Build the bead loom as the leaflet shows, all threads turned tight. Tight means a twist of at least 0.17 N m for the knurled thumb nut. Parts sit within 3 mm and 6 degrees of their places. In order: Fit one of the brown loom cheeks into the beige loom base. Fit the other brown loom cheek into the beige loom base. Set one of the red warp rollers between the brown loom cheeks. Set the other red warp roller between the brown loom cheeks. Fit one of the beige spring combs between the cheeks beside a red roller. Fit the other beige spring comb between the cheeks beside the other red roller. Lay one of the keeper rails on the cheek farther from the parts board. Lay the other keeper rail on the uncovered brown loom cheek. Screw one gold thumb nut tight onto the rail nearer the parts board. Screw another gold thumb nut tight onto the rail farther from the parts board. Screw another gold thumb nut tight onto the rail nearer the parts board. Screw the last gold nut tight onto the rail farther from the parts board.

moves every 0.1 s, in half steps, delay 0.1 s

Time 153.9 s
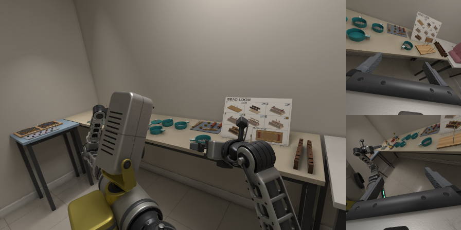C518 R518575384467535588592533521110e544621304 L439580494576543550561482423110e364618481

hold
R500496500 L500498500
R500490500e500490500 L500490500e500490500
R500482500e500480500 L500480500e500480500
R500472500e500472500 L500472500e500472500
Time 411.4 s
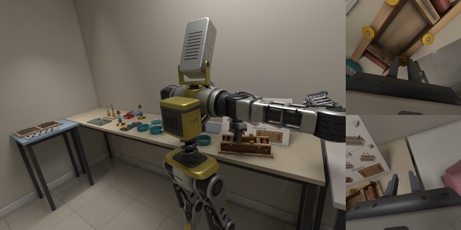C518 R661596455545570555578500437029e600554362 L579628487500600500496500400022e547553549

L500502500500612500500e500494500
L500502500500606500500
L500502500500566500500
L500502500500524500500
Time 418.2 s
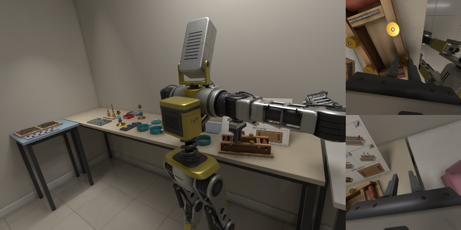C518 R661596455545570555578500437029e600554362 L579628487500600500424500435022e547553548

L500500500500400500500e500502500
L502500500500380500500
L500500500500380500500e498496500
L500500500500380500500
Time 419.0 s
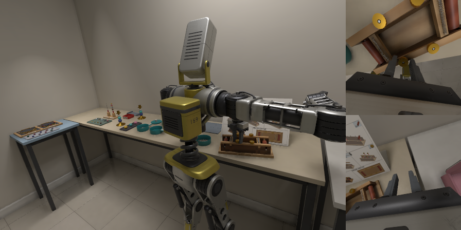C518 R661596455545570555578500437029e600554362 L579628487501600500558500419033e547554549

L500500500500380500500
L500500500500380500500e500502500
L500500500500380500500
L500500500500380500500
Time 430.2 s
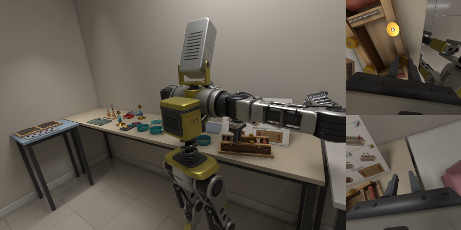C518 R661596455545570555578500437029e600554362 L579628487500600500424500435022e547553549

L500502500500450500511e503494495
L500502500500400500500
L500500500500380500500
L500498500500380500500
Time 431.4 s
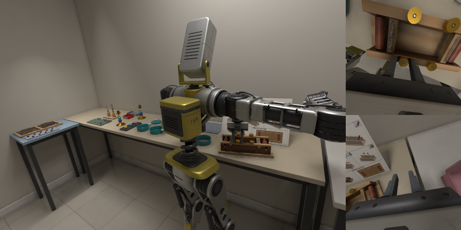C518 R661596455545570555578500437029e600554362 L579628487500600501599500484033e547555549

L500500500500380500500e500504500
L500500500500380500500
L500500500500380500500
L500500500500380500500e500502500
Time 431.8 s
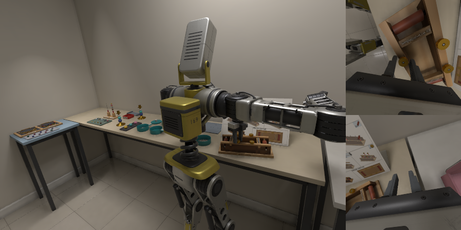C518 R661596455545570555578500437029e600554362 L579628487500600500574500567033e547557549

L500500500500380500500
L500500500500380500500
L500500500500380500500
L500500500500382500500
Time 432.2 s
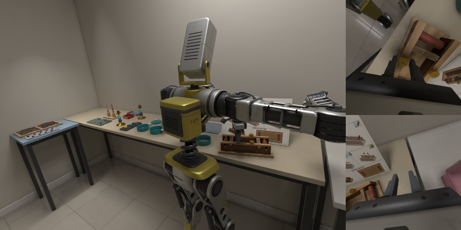C518 R661596455545570555578500437029e600555362 L579628487499600500494500600033e546558549

L500500500500394500500e497504504
L500502500500414500481
L500502500500450500500
L500500500500482500500
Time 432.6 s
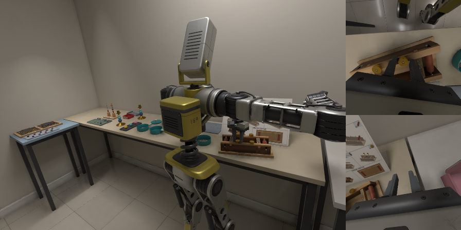C518 R661596455545570555578500437029e600554362 L579628487499600500434500575023e546559549

hold
L500500500500508500500
L500500500500546500500
L500500500500586500500
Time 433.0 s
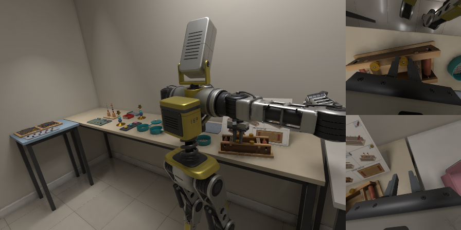C518 R661596455545570555578500437029e600554362 L579628487499600500432500574022e546559549

L500500500500604500500e502488498
L500500500500608500500
L500500500500608500500
L500500500500608500500
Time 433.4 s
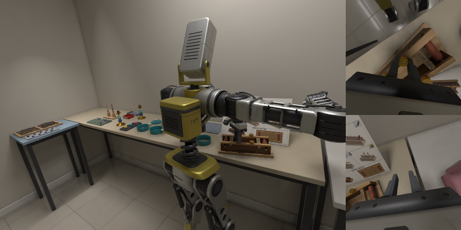C518 R661596455545570555578500437029e600554362 L579628487499600500493500600022e546558549

L500500500500608500500e503488496
L500502500500610500500
L500502500500610500500
L500502500500608500500
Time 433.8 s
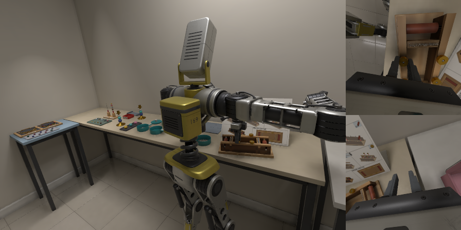C518 R661596455545570555578500437029e600554362 L579628487500600500574500567022e547556549

L500502500500608500500
L500502500500608500500e503488496
L500502500500608500500
L500502500500608500500
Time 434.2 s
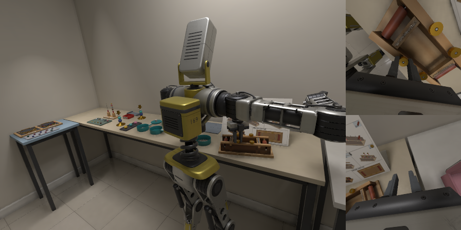C518 R661596455545570555578500437029e600554362 L579628487500600500600500492022e547554549

L500502500500608500500
L500502500500608500500
L500502500500608500500
L500502500500602500500e502494498
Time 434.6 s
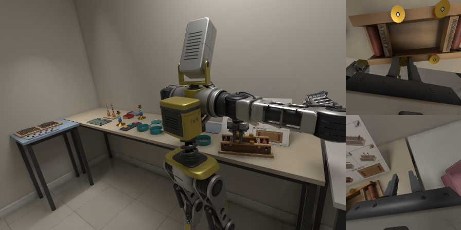C518 R661596455545570555578500437029e600554362 L579628487500600500563500423022e547554549

L500502500500564500500
L500502500500524500500
hold
hold
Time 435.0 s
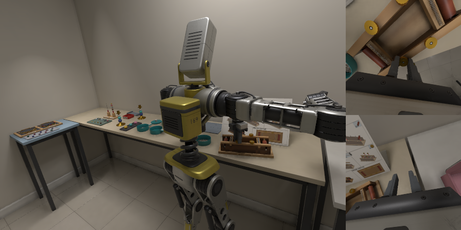C518 R661596455545570555578500437029e600554362 L579628487500600500530500405022e547553548

L500502500500500500514
hold
hold
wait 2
L500500500
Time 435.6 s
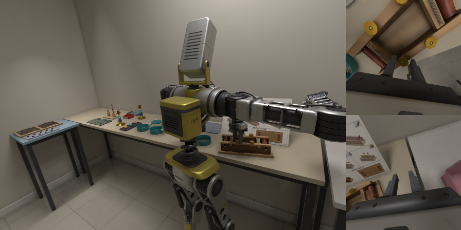C518 R661596455545570555578500437029e600554362 L579629487500600500530500404036e547553548

L500494500
L500470502501502496500
L498442502502508490500
L495420503501518474500
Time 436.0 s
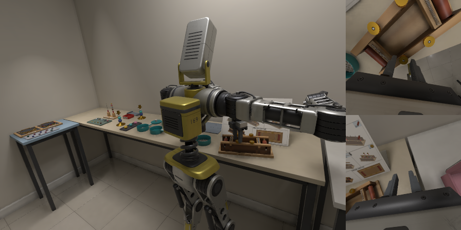C518 R661596455545570555578500437029e600554362 L579622487504600500527499404036e546549550

L491410504501530457500
L489406504501536447500
L487404502501536445500
L487402502503536447500
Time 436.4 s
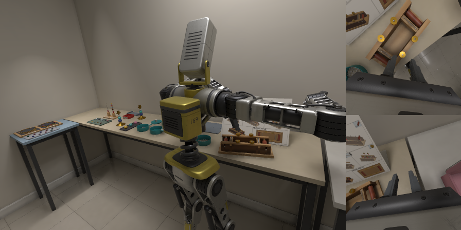C518 R661596455545570555578500437029e600554362 L577602488539592496502495400036e537536558

L487404502502536449500
L490424500500528459500
L492448498500520471500
L498474500501510486500
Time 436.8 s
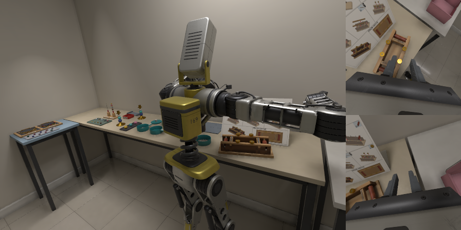C518 R661596455545570555578500437029e600554362 L574585488564576486479499402036e526530565

hold
hold
hold
hold
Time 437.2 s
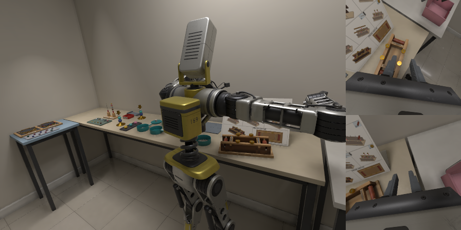C518 R661596455545570555578500437029e600554362 L574584488565575485478500402036e525530566

hold
hold
hold
hold
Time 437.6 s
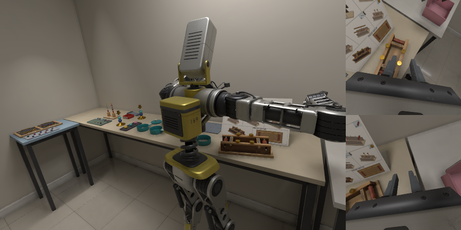C518 R661596455545570555578500437029e600554362 L574584488565575485478500402036e525530566

hold
hold
hold
hold
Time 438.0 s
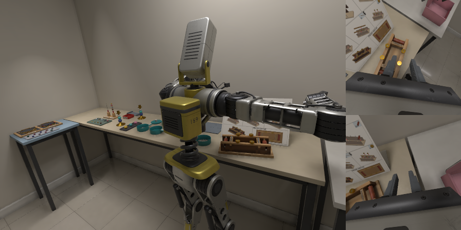C518 R661596455545570555578500437029e600554362 L574584488565575485478500402036e525530566

done
